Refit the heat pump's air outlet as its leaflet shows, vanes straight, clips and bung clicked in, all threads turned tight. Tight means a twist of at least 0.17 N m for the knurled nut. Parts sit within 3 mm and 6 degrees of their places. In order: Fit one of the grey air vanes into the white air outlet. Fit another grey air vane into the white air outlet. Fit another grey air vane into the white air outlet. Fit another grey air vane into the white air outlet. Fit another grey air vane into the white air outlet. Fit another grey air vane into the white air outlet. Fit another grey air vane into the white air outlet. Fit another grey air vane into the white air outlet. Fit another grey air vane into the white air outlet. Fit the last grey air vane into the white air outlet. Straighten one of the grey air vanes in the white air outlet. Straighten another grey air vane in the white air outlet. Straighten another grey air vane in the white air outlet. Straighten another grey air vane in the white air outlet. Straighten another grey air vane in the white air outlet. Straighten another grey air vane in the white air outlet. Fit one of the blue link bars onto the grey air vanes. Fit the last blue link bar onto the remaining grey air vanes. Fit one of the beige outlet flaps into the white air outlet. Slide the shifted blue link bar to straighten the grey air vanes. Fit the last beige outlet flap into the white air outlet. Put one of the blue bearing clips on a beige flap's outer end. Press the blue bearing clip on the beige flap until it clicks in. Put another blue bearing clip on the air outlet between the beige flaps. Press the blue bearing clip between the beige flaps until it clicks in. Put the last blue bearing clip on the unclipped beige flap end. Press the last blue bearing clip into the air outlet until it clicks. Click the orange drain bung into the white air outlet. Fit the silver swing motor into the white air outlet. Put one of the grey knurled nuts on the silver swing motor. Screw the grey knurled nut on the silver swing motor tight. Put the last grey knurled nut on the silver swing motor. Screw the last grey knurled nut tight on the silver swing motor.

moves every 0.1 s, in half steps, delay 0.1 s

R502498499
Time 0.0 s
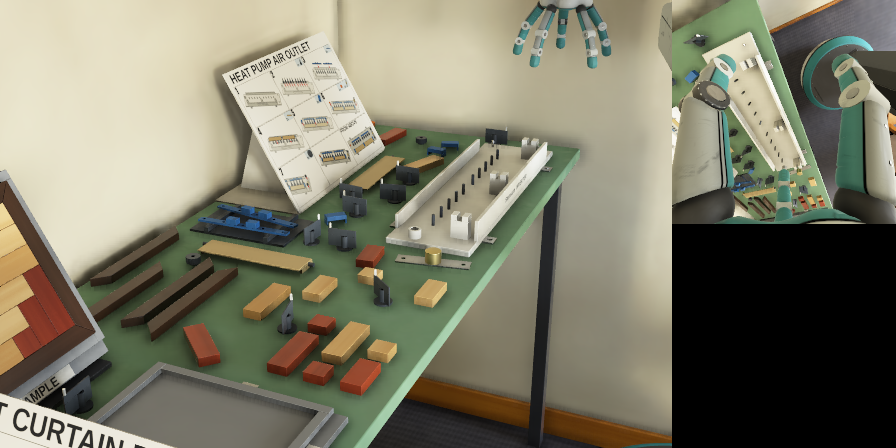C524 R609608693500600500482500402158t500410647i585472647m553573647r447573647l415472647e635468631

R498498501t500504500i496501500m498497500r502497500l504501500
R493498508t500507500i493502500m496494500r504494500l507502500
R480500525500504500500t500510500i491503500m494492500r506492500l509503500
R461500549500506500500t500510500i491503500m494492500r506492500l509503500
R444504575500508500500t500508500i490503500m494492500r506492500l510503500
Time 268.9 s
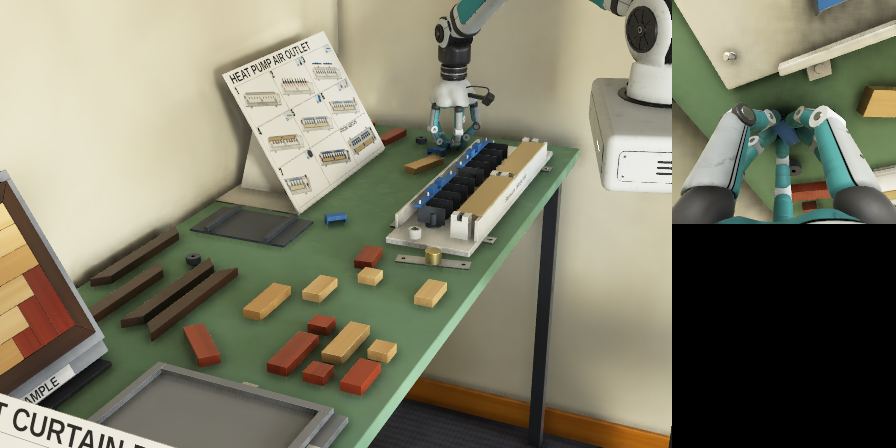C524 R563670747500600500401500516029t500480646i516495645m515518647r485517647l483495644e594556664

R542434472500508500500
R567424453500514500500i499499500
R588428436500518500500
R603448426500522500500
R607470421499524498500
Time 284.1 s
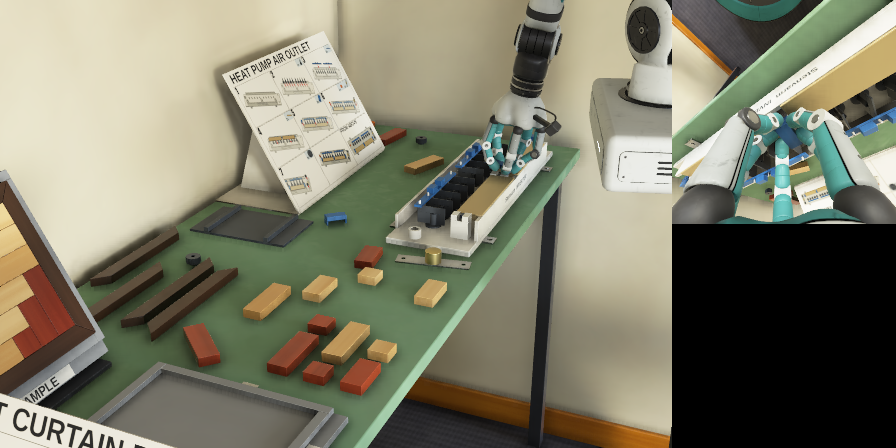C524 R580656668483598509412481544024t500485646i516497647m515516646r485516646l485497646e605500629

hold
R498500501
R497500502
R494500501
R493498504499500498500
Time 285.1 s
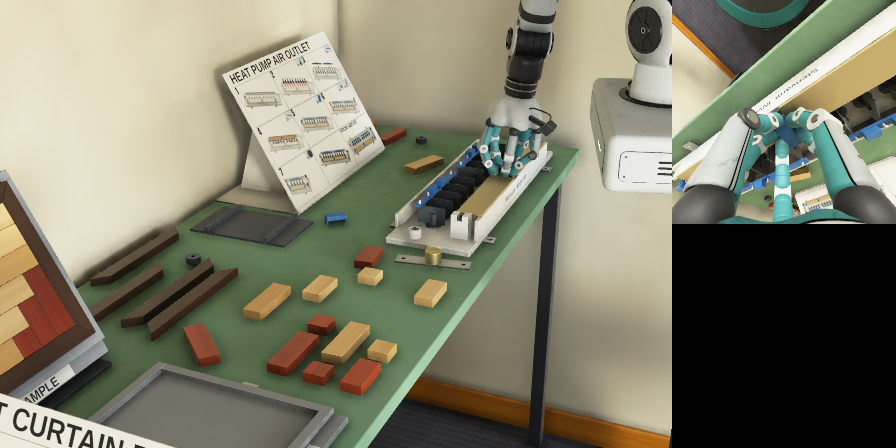C524 R580658668488599505411487544024t500484647i515496647m516516646r485516646l485496647e603501630

R494500506492500482500
R496502505495502487500
R499504503
R500506500t500507496i491498495m490500498r507501499
hold
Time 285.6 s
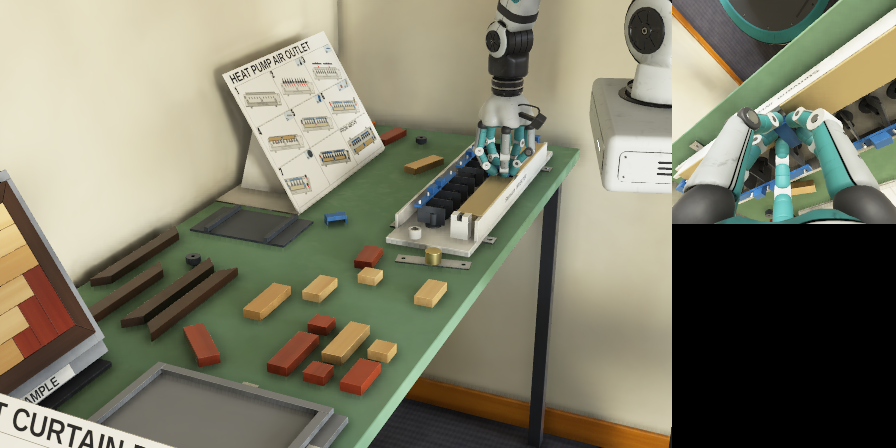C524 R579658668500600500411500545024t500484647i516495647m516516646r486516645l485496647e599503631

R500506500
hold
hold
R500500500500500500500
hold
hold
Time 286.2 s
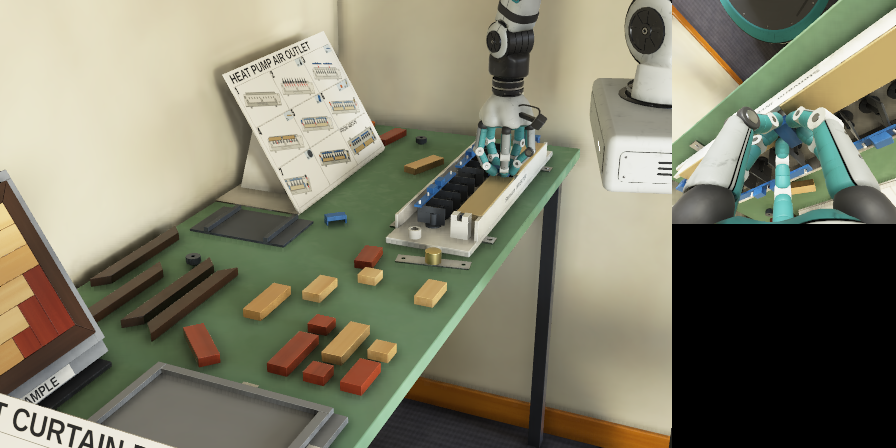C524 R579658668500600501411500545024t500484646i516495646m516516646r485516646l485496646e599503630

hold
R500498500
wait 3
Rt500506497i492499497m494497497r505499498l509499496
Rt500503499i496499499m496500499r503500500l504499499
Rt500499500i500499500m500501500r500501500l500499500
Rr500501500l499499500
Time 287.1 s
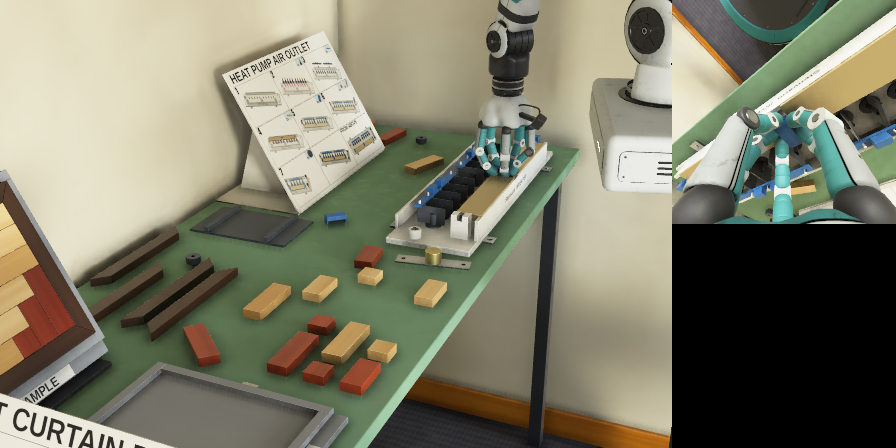C524 R579658668500600500411500545025t500484647i516496647m516516646r485516646l485496647e599503630

R502500499i501499500m500501500r500501500
Rt500499500m500502500r500502500l499499500
Rt500498500i502499500m501503500r499503500l498499500
Rt500493500i507497500m502507500r497507500l493497500
Rt500490500i512495499m504511500r495511500l487495499
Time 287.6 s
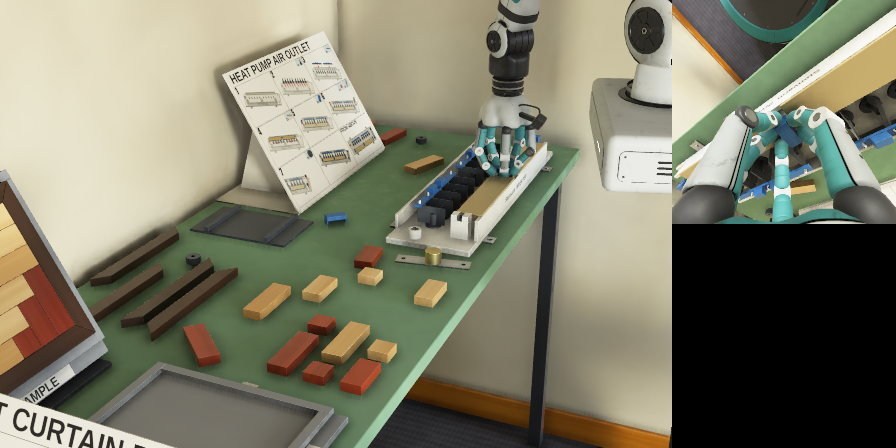C524 R579658668500600500411500545030t500481647i518495647m518518646r483518646l483495647e599503630

Rt500488500i512495500m504511500r495511500l486495500
Rt500491500
Rm501503501r499503501
Rm499500500l498499500
R499492498i502500500m499498500r501499500
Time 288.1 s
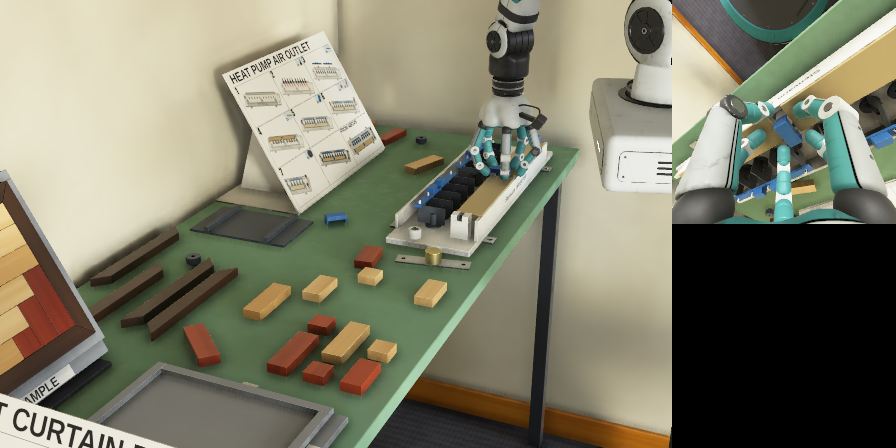C524 R579658668500600500411500545054t500468647i530490646m522529647r478529646l469490646e599503630

R497484499m498498500r502498500
R492480502i501500500r502498500
R484480509m499499500
R473486513r501499500
R464492518
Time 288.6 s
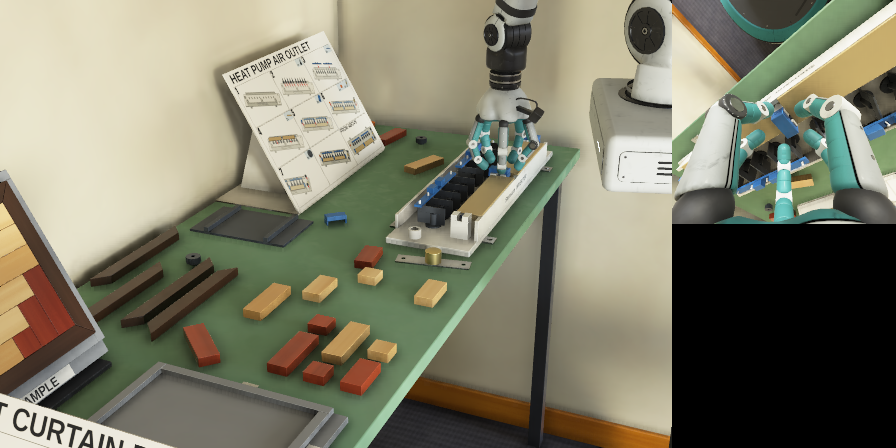C524 R577654669500600500411500545051t500467647i532490646m520527647r480527647l468490646e600501628

R468500516
R475504512
R483506507
R495508503
R500508500
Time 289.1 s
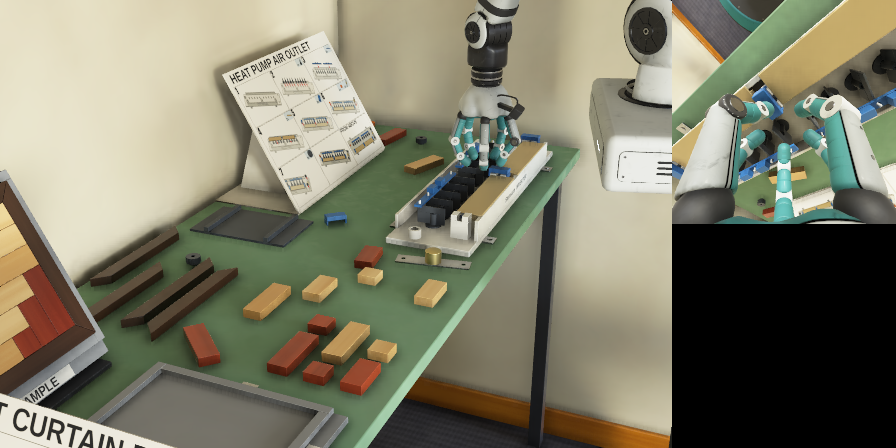C524 R570654673500600500411500545050t500467647i532490646m520527647r481527647l468490646e596503630

R502508499
R502512499
R500514500t500498501
R500516500
R500520500t500497502
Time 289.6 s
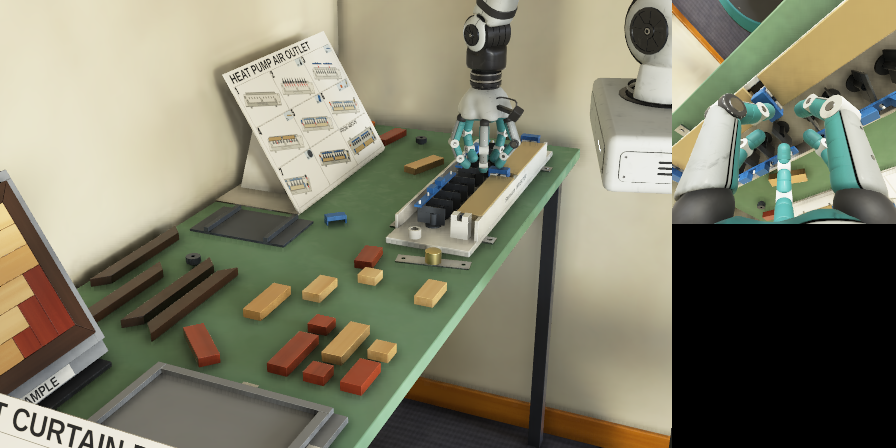C524 R570656673501600500411501545049t500469645i532490646m520527647r481527647l468490646e595504631

Rt500496503
hold
hold
R497508499t500491504i503499500m502502500r498503500l497499500
R494496497501498506500t500485504i507498500m504505500r496506500l493498500
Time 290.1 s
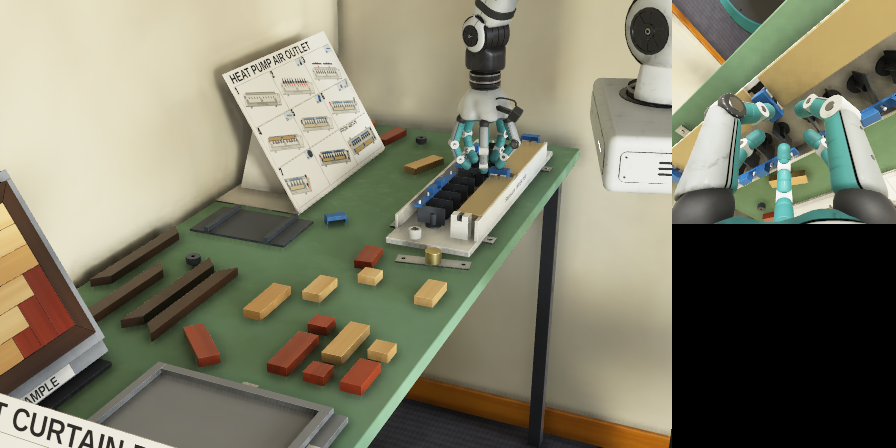C524 R570656673502600499411502545049t500469645i532490646m520527647r481527647l468490646e595505631

R479474480500494504500t500481502i509497500m506508500r494508500l490497500
R463454459502490503500t500480501i509497500m506508500r494508500l491497500
R439456436502484503500t500495499m504505500r496505500
R422474418501480502500t500503499
R408490410500476500500t500507499
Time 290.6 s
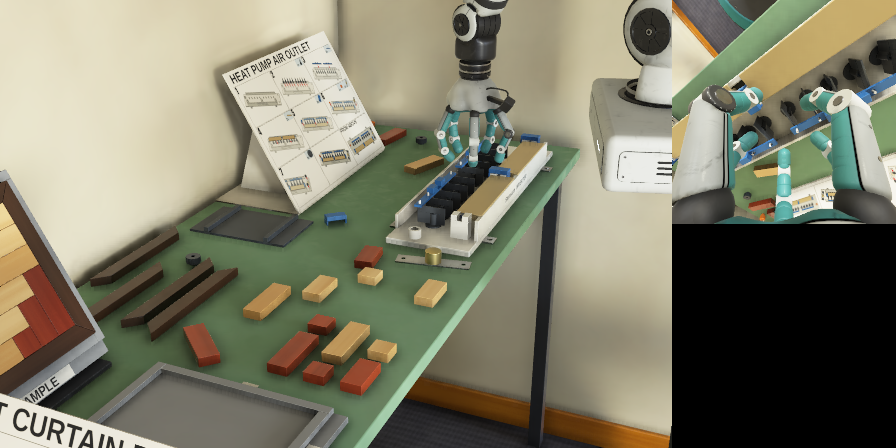C524 R559648663500600500407500536078t500449648i542486646m526536647r474536647l458487646e592499619

R404496407498476501500t500504499
R406498406498476501500
R406498406498476501500
R404500407498476501500
R404500407498476501500
